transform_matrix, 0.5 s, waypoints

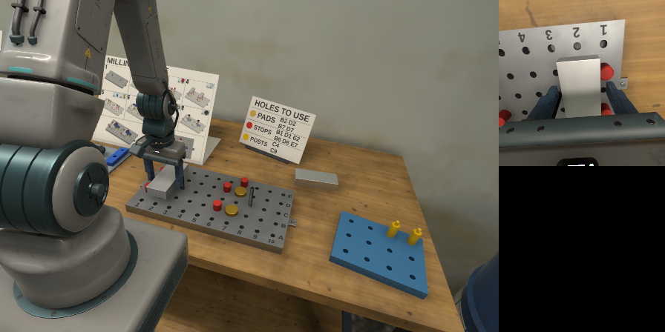R 396 49 62, 1 0 -100, 0 100 0, 74. Base. Camera -131 -283 552, 80 15 -58, 25 -96 9
matrix: -1.000 0.002 0.007 0.396 0.002 1.000 0.003 0.049 -0.007 0.003 -1.000 0.062; gripper: 0.074
base: 0.000 0.000 0.000

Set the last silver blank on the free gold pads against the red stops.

matrix: -0.994 0.107 0.007 0.388 0.107 0.994 0.001 0.005 -0.007 0.002 -1.000 0.106
